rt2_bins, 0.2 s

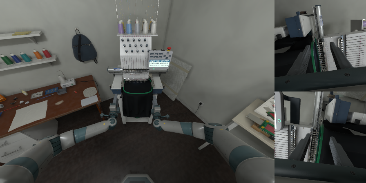R 746 -163 194, 100 0 0, 0 0 -100, 56. L 736 191 230, 100 1 1, -1 0 100, 56. Base. Head 0 43. Camera 139 0 869, 73 0 -68, 0 -100 0

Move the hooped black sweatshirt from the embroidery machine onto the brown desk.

0 156 135 123 128 127 128 144 153 111 114 128 128 128 143 128 128 128 128 128
